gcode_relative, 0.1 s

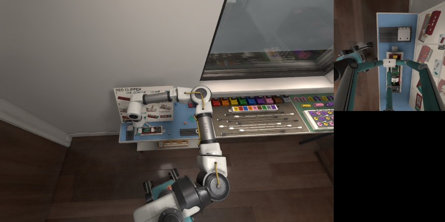R 507 0 82, 1 2 -100, 66 -75 -1, 37, tips 0 -27 199, 23 14 200, -18 10 198. Base. Head -22 60. Camera 103 -30 1009, 46 -19 -87, -38 -92 0

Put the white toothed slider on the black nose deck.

G91 G1 X-3.6 Y-19.5 Z-0.1 A0.0 B0.0 C0.0 S21.7
